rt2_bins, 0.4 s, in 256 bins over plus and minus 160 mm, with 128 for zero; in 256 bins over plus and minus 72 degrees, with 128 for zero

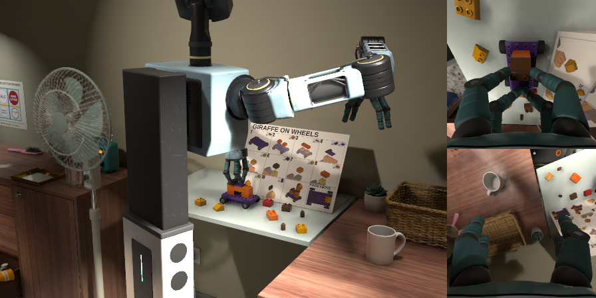R 491 -256 387, 0 0 -100, 0 100 0, 112, tips 19 -66 131, 19 66 131, -19 66 131, -19 -66 131. L 401 236 91, 0 -12 -99, 95 30 -3, 24, tips 19 18 130, 19 -22 131, -19 -5 130, -19 5 131. Base. Camera -842 -1188 721, 61 75 -26, 77 -64 0

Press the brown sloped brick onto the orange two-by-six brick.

0 128 128 128 128 128 128 0 128 128 128 128 128 128 128 128 128 128 128 128 128 128 128 128 128 128 210 128 148 137 128 95 146 128 100 150 128 156 150 128 128 128
